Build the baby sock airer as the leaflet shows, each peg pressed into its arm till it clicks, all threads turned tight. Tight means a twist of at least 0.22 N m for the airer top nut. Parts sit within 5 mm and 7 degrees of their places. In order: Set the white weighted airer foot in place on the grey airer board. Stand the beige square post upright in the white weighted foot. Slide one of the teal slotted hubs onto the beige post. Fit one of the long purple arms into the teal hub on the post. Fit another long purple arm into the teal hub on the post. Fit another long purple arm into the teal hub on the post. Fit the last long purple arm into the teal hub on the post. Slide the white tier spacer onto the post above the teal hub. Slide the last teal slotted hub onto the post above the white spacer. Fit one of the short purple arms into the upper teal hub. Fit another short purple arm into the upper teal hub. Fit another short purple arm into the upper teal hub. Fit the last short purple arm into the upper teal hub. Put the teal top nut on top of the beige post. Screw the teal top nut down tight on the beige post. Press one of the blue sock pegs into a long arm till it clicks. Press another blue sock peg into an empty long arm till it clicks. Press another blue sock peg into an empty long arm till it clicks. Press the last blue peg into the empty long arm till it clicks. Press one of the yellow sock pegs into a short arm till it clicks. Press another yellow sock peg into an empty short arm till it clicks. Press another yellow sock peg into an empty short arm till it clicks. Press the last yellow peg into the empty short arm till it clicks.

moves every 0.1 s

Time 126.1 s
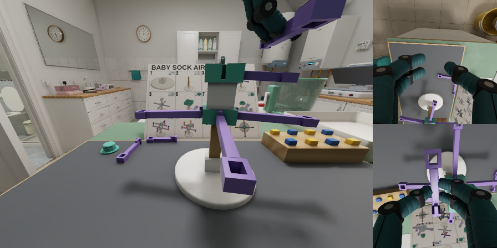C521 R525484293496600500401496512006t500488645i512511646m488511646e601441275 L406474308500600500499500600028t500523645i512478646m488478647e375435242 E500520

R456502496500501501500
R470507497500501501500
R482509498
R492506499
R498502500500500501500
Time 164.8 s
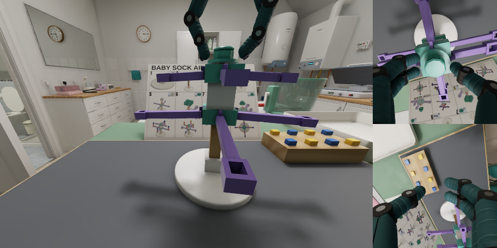C521 R596474310500600500471500404027t500477645i512522647m488522646e627446249 L515488307502600498404502528044t500531645i512470647m488470647e447421276 E500520

L500500500500478500500
hold
L500501500500500500500
hold
L500500500
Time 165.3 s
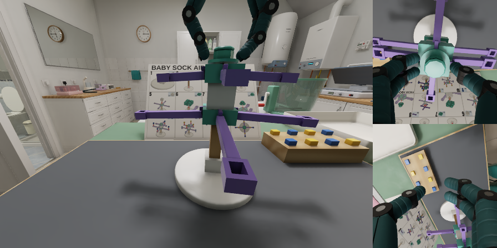C521 R596474310500600500471500404027t500477645i512522647m488522646e627446249 L515488307501600499400502509044t500531645i512470647m488470647e448420276 E500520

Lt500496501i500506500m500505500
hold
Lt500495500i500506500m500505500
Lt500494500i500506500m500505500
Lt500494500i500506500m500505500
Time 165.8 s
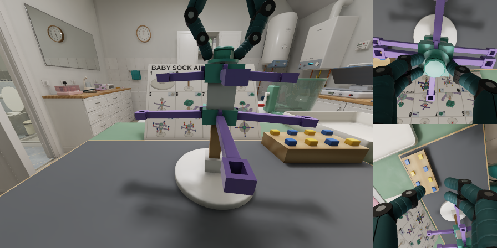C521 R596474310500600500471500404027t500477645i512522647m488522646e627446249 L515488307501600499400501509031t500525646i512478647m488476647e448420276 E500520

Lt500495500i500506500m500505500
Lt500500499i500501499m500505500
Lt500494498i500506498m500504499
Lt500484494i500513495m500510496
Lt500476491i500517494m500516494
L500500500500513500500t500482494i500512496m500513496
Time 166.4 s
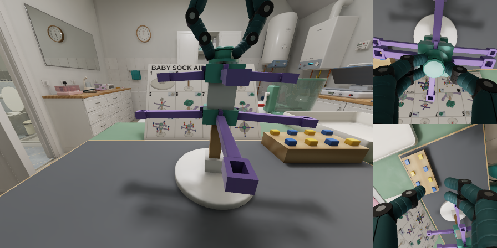C521 R596474310500600500471500404027t500477645i512522647m488522646e627446249 L515488307502600499400502509023t500521645i512482646m488480646e447420276 E500520

L500500500500535500500i500513496
L500500500500551499500
L500500500500557499500i500514495
L500500500501558499500t500483493
L501500500501557499500t500482492i500515494m500513495
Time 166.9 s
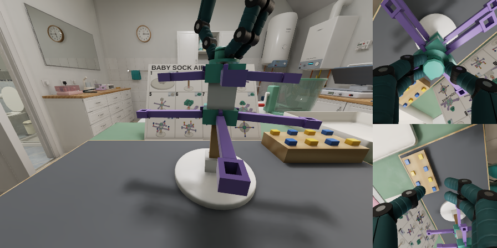C521 R596474310500600500471500404027t500477645i512522647m488522646e627446249 L515488307502600498444502583023t500520645i512481646m488480646e445426280 E500520

L501500499501557500500t500480491i500517493m500515494e499509505
L501500499501557500500t500479491
L500500499500558499500t500478490i500518493m500516494
L500500500500558499500t500477490i500519493
L500500500500557499500
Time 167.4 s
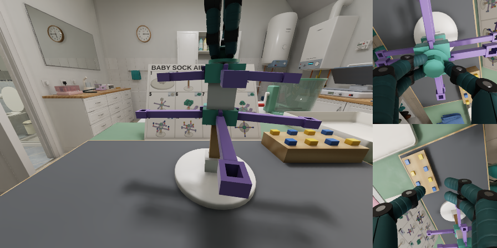C521 R596474310500600500471500404027t500477645i512522647m488522646e627446249 L515488307502600499546501589022t500520645i512482646m488480646e444432283 E500520

L500500500501557500500
L500500500501557500500
L501500499500557499500
L500500499500558499500
L500500500500558499500e500507503
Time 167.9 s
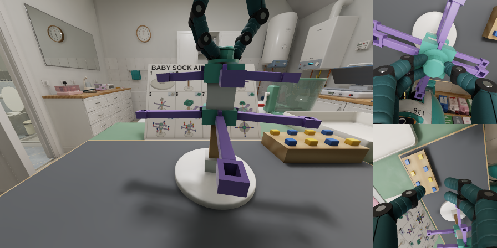C521 R596474310500600500471500404027t500477645i512522647m488522646e627446249 L515488307501600498599499513022t500520645i512482646m488480646e444439286 E500520

L501500500501557499500
L501500500501557499500
L500500499500558499500
L500500500500558499500
L500500500500557499500
